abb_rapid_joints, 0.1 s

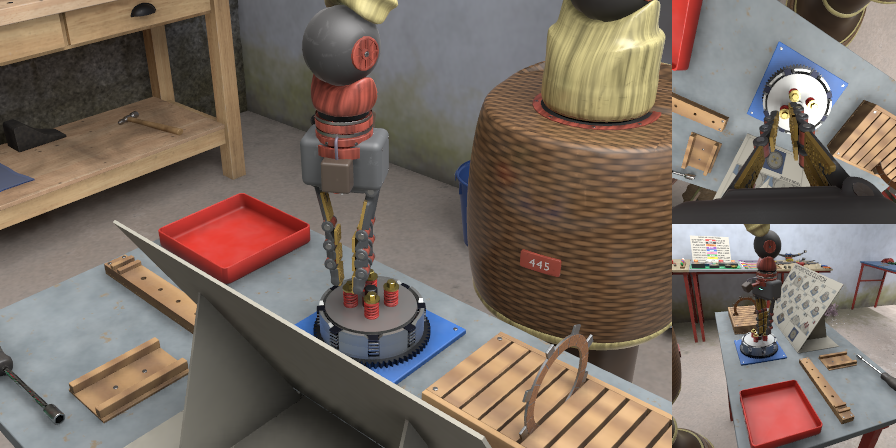R joints 17 11 37 103 0 29 -37, 487 -137 101, 0 0 -100, -35 94 0, 16. Torso joints 269. Camera 1154 331 620, -71 -51 -49, -57 82 -3
MoveAbsJ [16.8,10.6,36.7,103.3,0.2,29.3,-37.3], vmax, fine, tool0;
g_MoveTo 16.3;
Set_torso [268.7];

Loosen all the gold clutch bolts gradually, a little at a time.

MoveAbsJ [15.9,9.3,37.0,104.7,0.3,28.9,-15.1], vmax, fine, tool0;
